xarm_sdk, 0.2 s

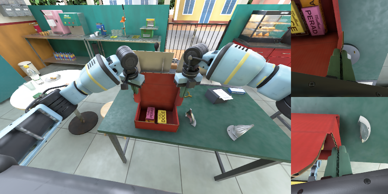R 571 -133 1048, 1 -1 -100, 27 -96 1, 2. L 572 120 1043, 22 -6 -97, 34 94 2, 2. Base. Head 8 42. Camera 159 11 1388, 73 10 -67, 13 -99 0
right.set_servo_cartesian([571.2, -132.5, 1048.4, 179.2, -0.6, 15.9])
right.set_gripper_position(15)
left.set_servo_cartesian([572.4, 120.1, 1043.3, 179.0, 13.0, 160.1])
left.set_gripper_position(15)
base.move(0.0, 0.0, 0.0)
head.move(7.5, 42.4)

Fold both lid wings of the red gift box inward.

right.set_servo_cartesian([561.1, -126.7, 1044.8, 179.2, -4.1, 7.4])
right.set_gripper_position(2)
left.set_servo_cartesian([561.8, 113.7, 1039.1, 179.2, 17.0, 168.1])
left.set_gripper_position(0)
base.move(-0.1, 0.0, 0.0)
